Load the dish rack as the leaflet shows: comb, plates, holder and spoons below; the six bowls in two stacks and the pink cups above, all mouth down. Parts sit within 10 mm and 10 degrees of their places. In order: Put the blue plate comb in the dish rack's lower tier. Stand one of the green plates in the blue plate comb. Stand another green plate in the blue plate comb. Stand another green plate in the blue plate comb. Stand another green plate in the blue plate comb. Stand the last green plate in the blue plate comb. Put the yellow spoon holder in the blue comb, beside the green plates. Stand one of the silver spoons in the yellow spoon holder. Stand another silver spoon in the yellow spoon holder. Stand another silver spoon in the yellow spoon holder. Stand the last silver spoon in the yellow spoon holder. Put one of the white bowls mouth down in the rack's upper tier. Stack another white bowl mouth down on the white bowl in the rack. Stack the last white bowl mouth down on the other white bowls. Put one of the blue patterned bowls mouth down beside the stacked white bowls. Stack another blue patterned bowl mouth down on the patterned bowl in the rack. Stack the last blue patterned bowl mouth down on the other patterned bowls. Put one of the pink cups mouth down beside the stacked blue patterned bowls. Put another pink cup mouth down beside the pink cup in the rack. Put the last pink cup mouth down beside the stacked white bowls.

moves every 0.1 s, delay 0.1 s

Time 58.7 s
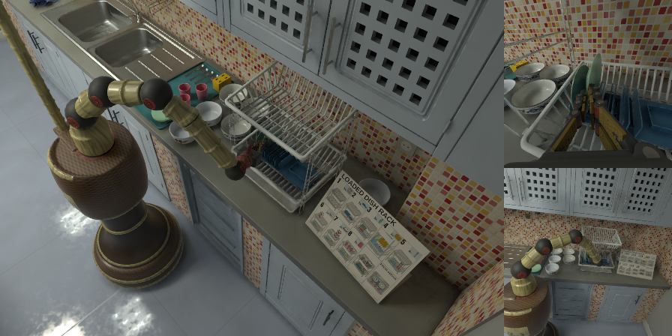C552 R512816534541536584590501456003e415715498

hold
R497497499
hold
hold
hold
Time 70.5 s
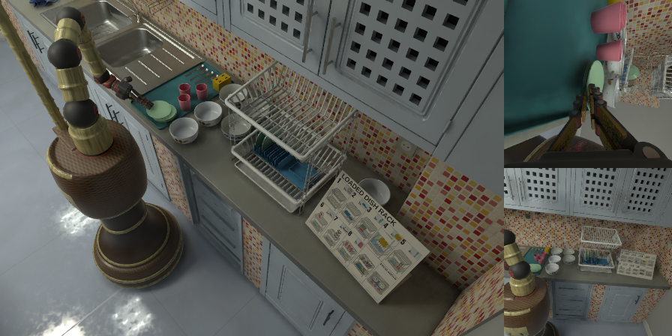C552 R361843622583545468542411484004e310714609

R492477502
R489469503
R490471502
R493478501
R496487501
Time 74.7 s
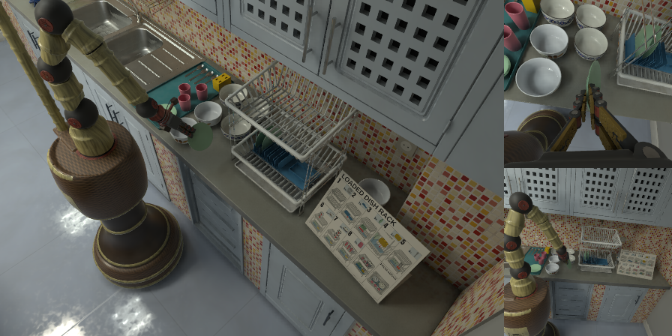C552 R432803536546582535579480442004e342660525

R536498457516499495500
R538498458516498494500
R539497460517497494500
R539497462518496495500
R540497463518496496500
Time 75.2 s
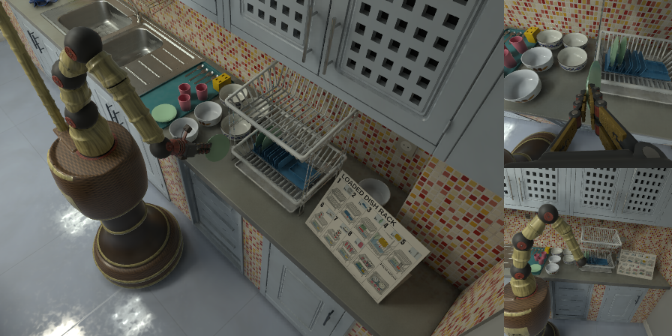C552 R453803513549563561582492443004e367670504

R541497464517495497500
R541497466517494498500
R541497471517494499500
R540498478516495499500
R540500499511497499500
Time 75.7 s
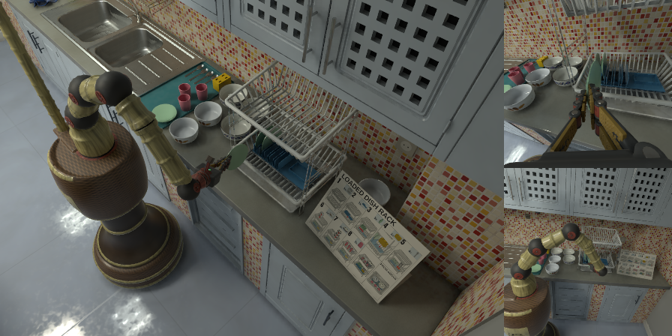C552 R475802495541539582588507453004e389693480

R538502520505499499500
R532502530
R524501527
R513500516
hold
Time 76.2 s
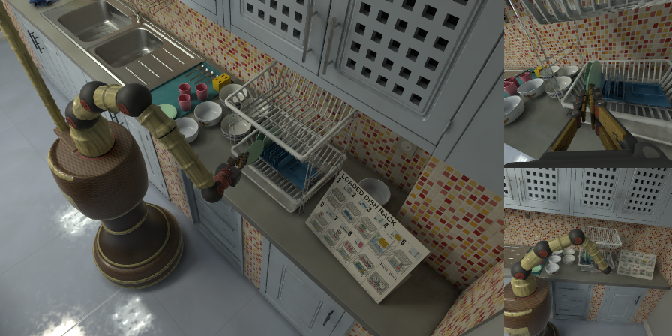C552 R492804504539533586589510455004e402705481

hold
hold
hold
hold
R499497502
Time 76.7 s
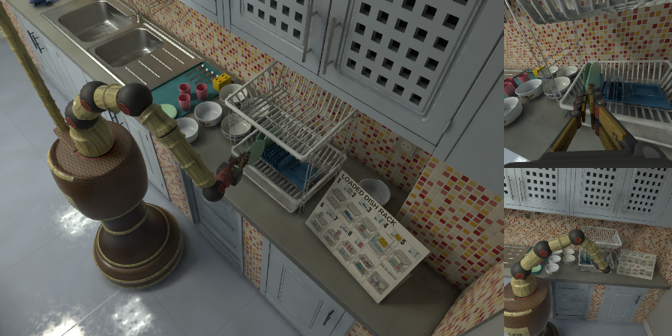C552 R492804504540533586589510455004e403705481

R498497503
hold
R498498502
hold
hold
R499498501
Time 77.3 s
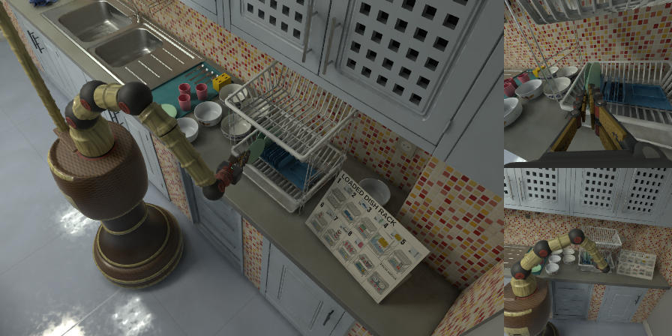C552 R492804505540533586589510455004e403705482

R505500505501500500500
R512502511
R519504517501501501500
R523506521501501501500
R523506521501501501500
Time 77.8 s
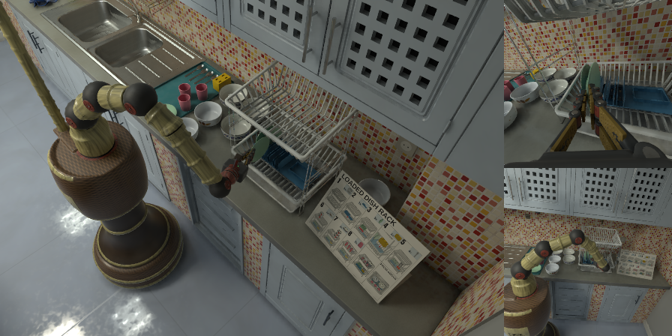C552 R499806511540532586588512455004e406707484

R522506518501501500500
R520505516
R520505516
R518506515
R515509514
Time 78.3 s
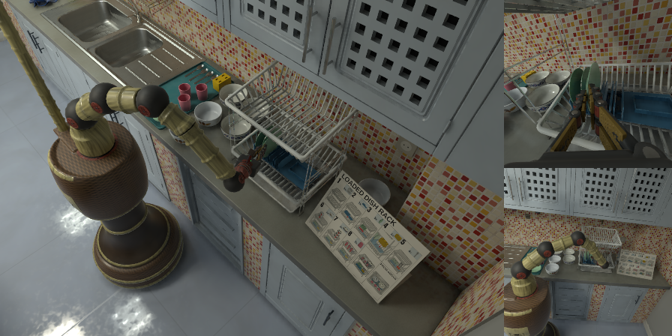C552 R511810520540532586588513455004e414714489

R512511513
R510511512499500499500
R507511511498500498500
R504509509498501497500
R501504505
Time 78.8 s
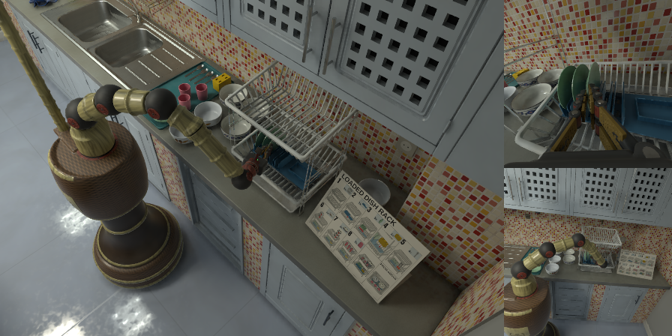C552 R518817527540533586589510455004e419721493

R499499502
hold
hold
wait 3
R498498499
hold
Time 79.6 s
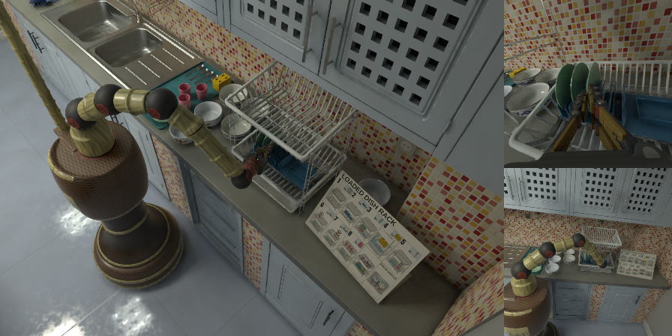C552 R518818528541532585588509454004e419721494

hold
hold
R499498500499500500510
R498498500499500500509
R498497500
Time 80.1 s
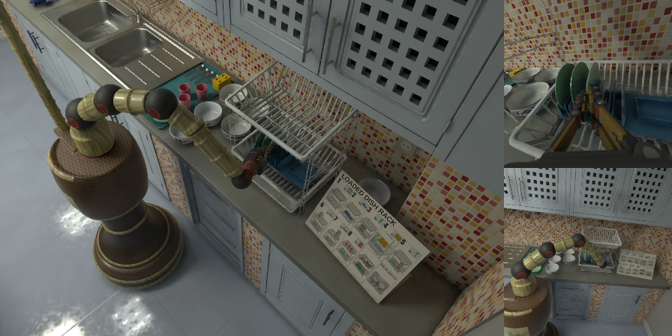C552 R518818528541533585588509454004e419721494

hold
hold
hold
R498498499
R496496494
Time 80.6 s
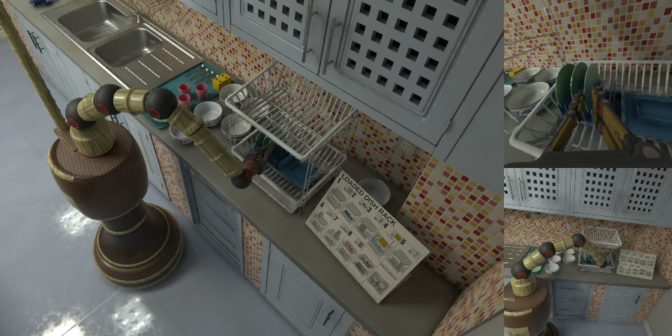C552 R518818528541533585588509454015e419721494

R493493488
R489489480
R485486472
R481481464
R477478460500499500509
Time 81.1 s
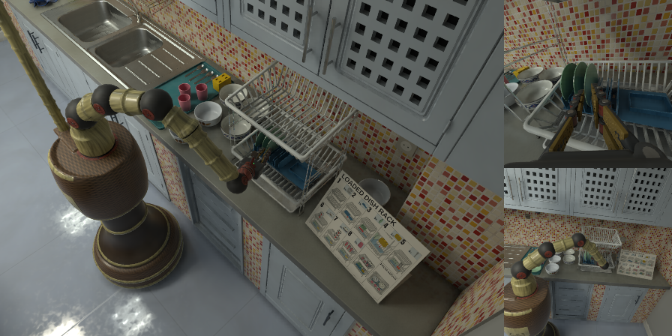C552 R513814518541533585588509453015e416718489

R473479465499499500500
R468483477496500499500
R460491499491501499500
R453497518487501499500
R450501529485500499500
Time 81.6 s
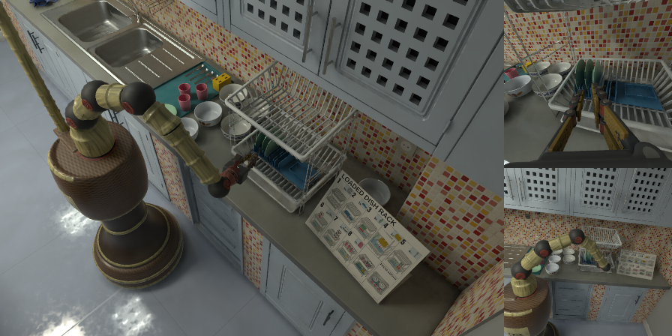C552 R497807506543540581588504452020e404706484

R450502530485500500500
R451504531485500500500
R453504532485500500500
R455505536485500501500
R458504538485500502500
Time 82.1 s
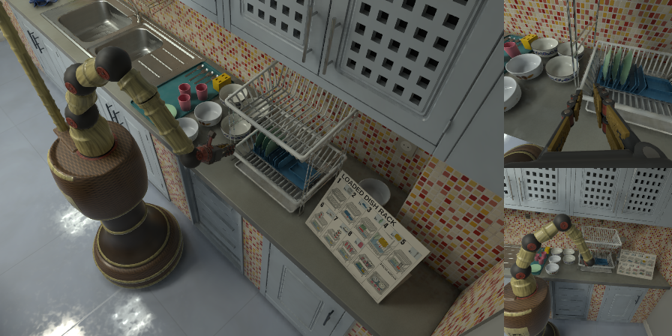C552 R472809523545559566586489451024e387684499

R460505541486500502500
R462505543486499502500
R464504544486500503500
R465503544486501503500e472483536
R465503544487501502500e472486534
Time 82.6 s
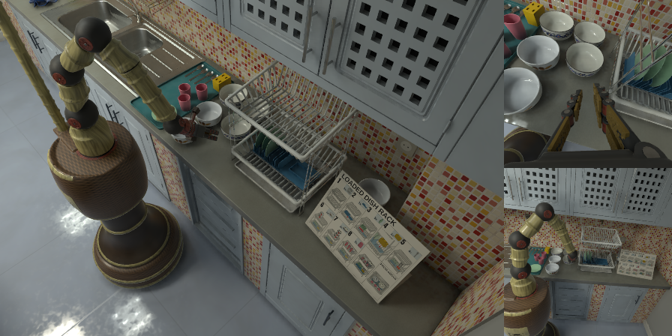C552 R452812545544576548586480454024e370672519

R465504544487501502500e472490531
R465504544487501502500e471493529
R465503544487502501500
R464504543487502501500
R464504542487502501500
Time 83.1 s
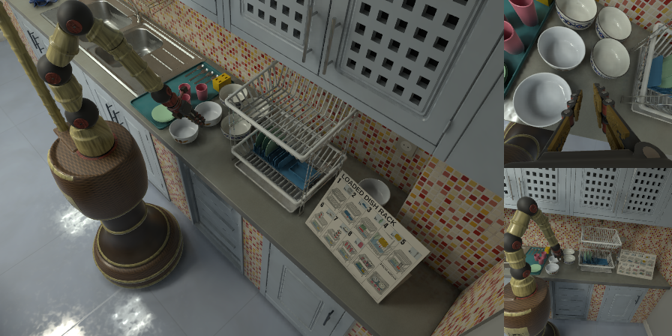C552 R434815569543587526585471456024e353667535

R464506542487502501500
R464509542487502501500
R465512541487502502500
R466516540488501502500
R469522538488500502500
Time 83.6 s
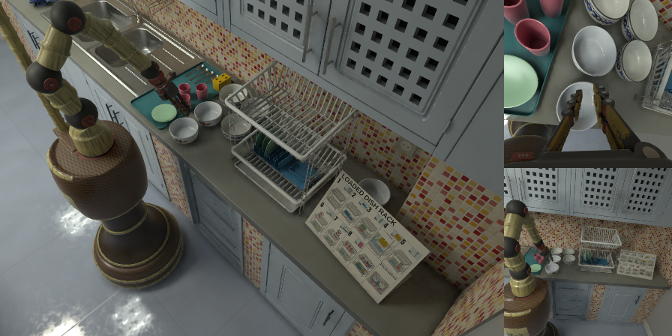C552 R416819589543590503584462460024e343673545

R471526535489500502500
R478525528491500502500
R485520519494499502500
R492511508497499501500
hold
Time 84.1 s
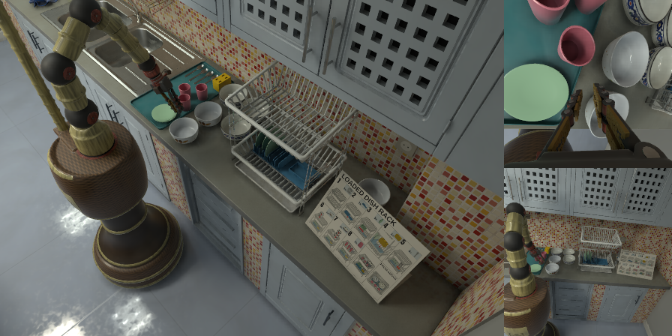C552 R403832607540590485584457468024e348681568

hold
R501498499501500501500
hold
hold
hold
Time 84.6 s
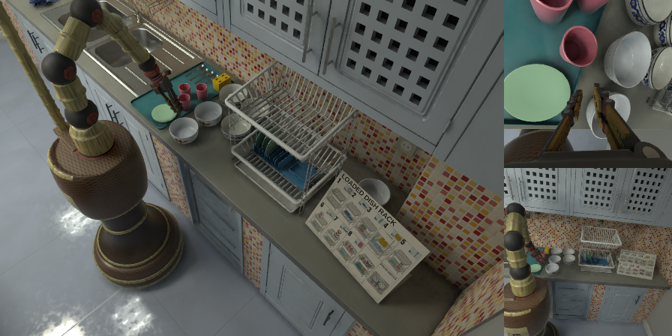C552 R402833607540591485585458468024e348681569

hold
R500499497
R501499496
hold
hold
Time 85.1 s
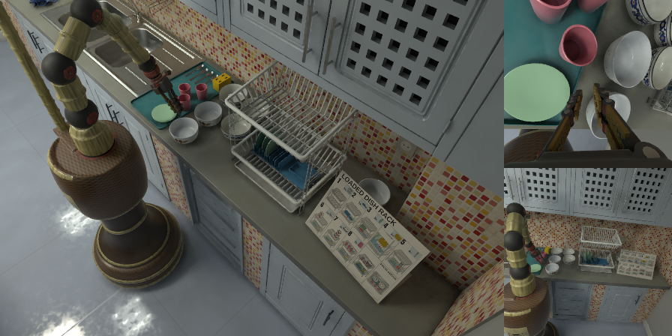C552 R403833606540591485585458468024e348681569

hold
R499509499
R498519500
R496520501
R493513502
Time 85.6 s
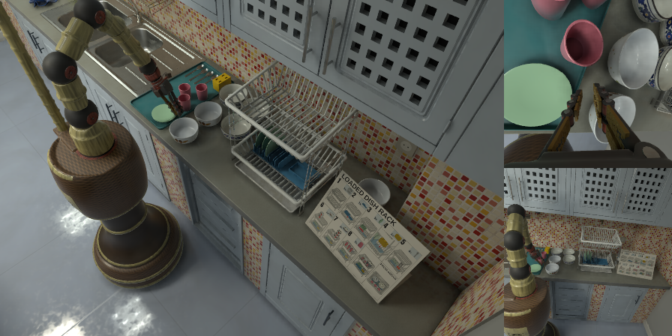C552 R402838607540591485585458468024e350684572

R489506503
R486502503
R485501504
R486500504
R490492503500500499500
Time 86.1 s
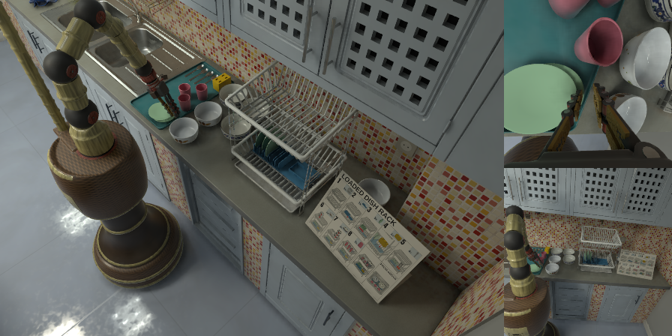C552 R396842609540590485585457468024e348687575

R491484503499500498500
R480483506497500492500
R466488511495500486500
R458492515493500482500
R457493517493500481500
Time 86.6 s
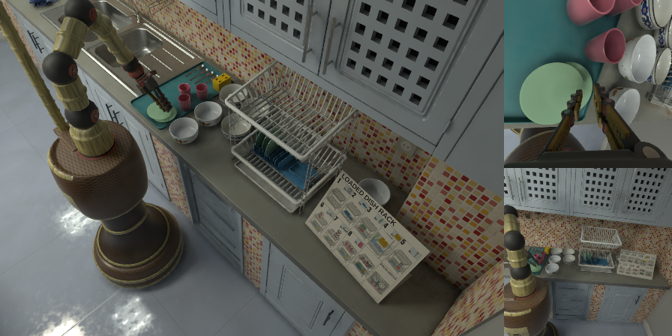C552 R384836613553583481577444471024e339686577

R458494515493500481500
R459495514493500482500
R460502513493500482500
R463509513493500483500
R470513510494500486500
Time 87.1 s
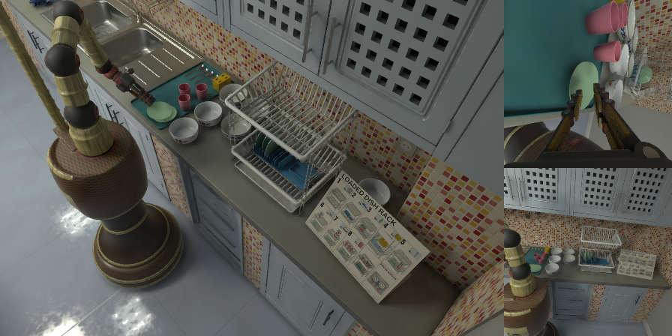C552 R362835622577557471553418480024e318699595

R478512507496500489500
R488507502
Re495511502
hold
hold
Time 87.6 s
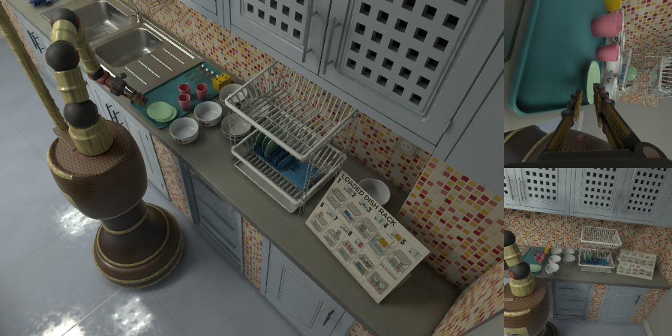C552 R354839625584545469542411484024e307713604

R500499500500500500500
hold
R502501498
R506506494
R510508492
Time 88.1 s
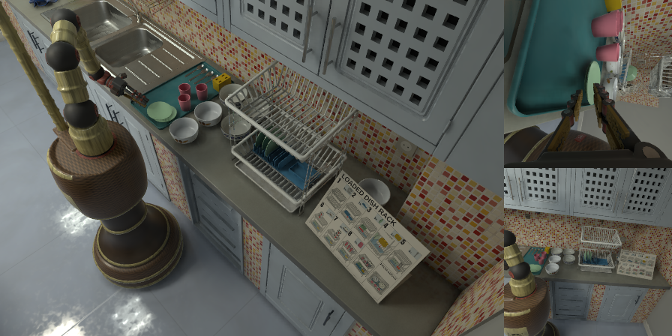C552 R354840625584545469542411484024e307713605

R512507492
R513506494
R512505494
R509503495
R504501497
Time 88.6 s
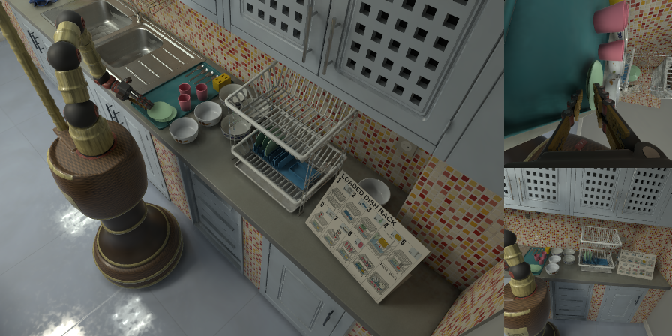C552 R360844622583545468542411484024e310716606

hold
hold
R500498499500500500476
hold
hold
hold
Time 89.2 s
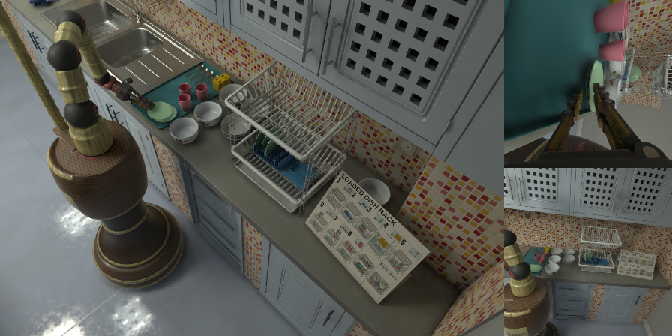C552 R361845622583545468542411484024e311716606

hold
hold
hold
hold
hold
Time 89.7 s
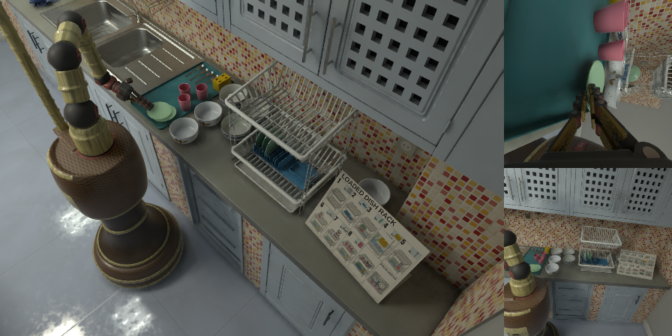C552 R361845621584545468542411484005e311716606

hold
R499496499
R497491500
R494482501
R491473502
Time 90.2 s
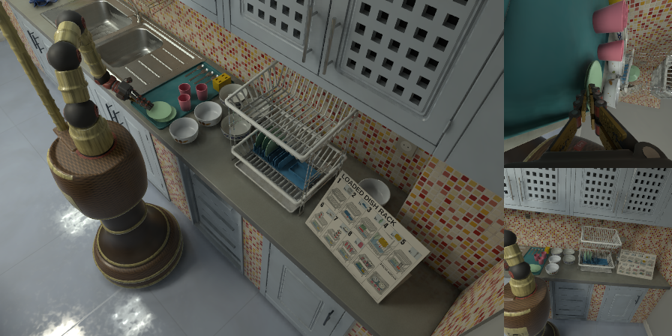C552 R361843622583545469542411484004e310715605

R489470503
R490474502
R494482501
hold
hold
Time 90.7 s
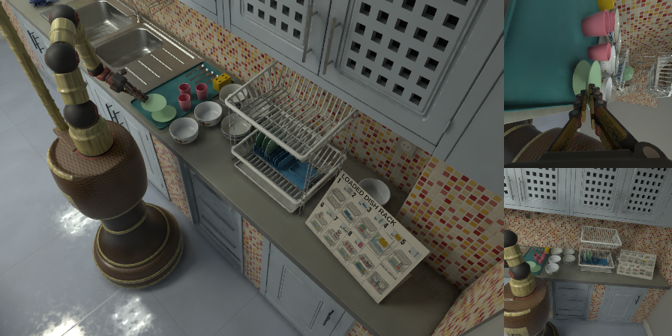C552 R356831623583546469543411484004e309706600

hold
hold
R507493489503501501500
R514487478505502502500
R523481467508502504500
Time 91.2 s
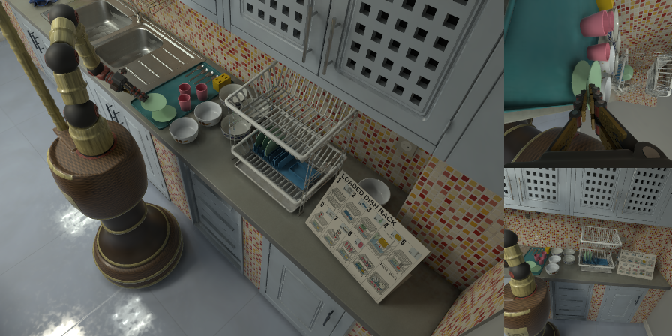C552 R357830622583546469543411483004e310705599

R528477461510503504500
R530476458510503505500e525465451
R530477458510503505500e524467447
R531478458510502506500e522470441
R532479459510501506500
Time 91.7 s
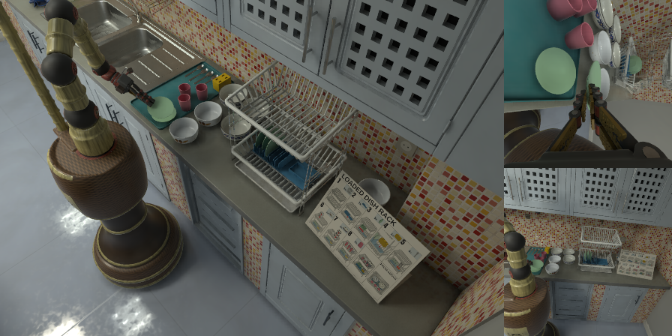C552 R370821605578557474549419468004e322686575

R533481458511500507500
R533482459511500507500
R531484461510499507500
R529485465509499507500
R526487469508499506500
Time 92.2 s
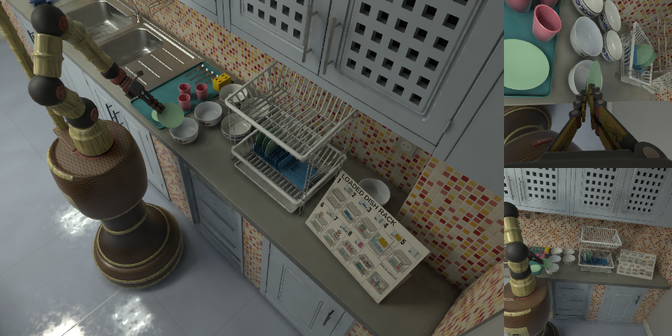C552 R389812582568573488560436452004e327673537

R524489472507498505500
R523490474507498505500
R522491474507498505500
R522491475507499505500
R522491475507499504500
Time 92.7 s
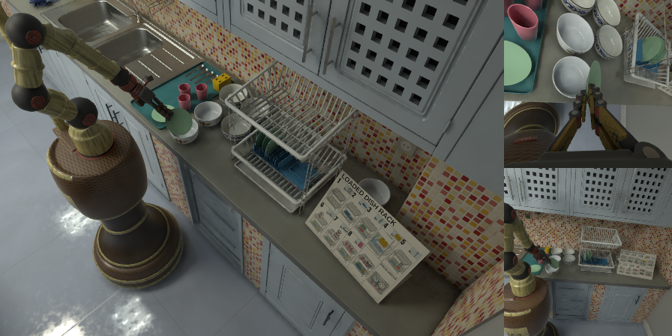C552 R402807567559581502569451446004e316669520

R522492475506498504500
R522493474506498504500
R523492474507498504500
R524492474507498504500
R526493471508498504500e532489509
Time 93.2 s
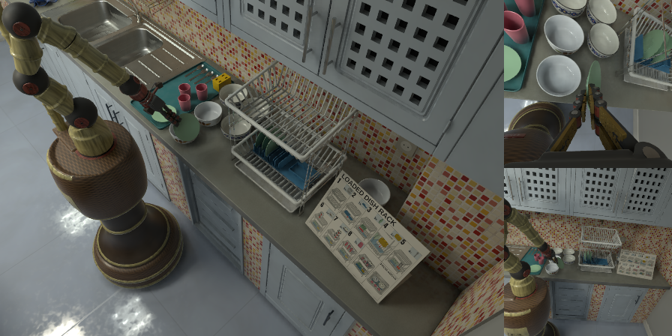C552 R413803554551585515575465443004e317663526

R529493467509498504500e532497502
R530492463510498503500e533502496
R532493460511498502500
R535494458512498500500
R537495457513498497500
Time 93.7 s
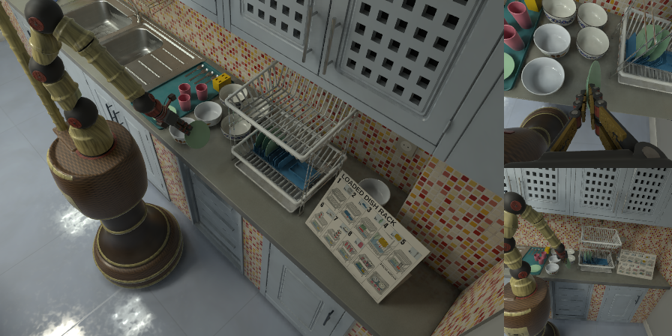C552 R429800537544584533580480443004e336660526

R538496458513498494500
R537497459514498492500
R537497460514498491500
R538499462515498491500
R540500463515497492500
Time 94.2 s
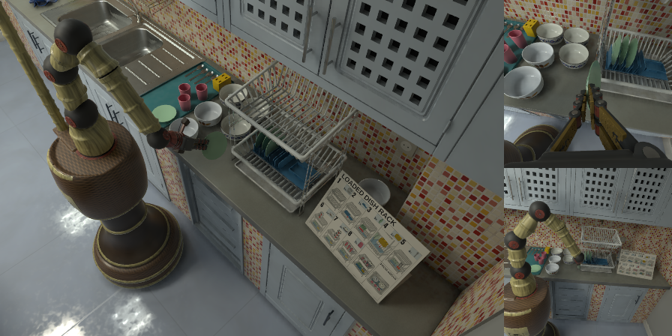C552 R450799515548568555581488443004e361669508

R540502464516496494500
R541502465516495496500
R541502466516494499500
R540503469516494501500
R540503474515494503500
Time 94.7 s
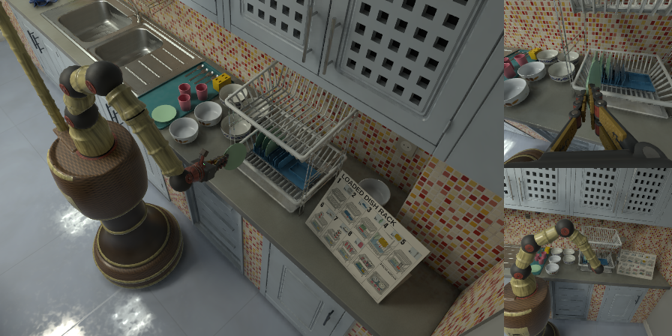C552 R472800495546546576586498449004e385690484

R540503486512496503500
R539504508507498501500
R535504526
R528502530
R519500522
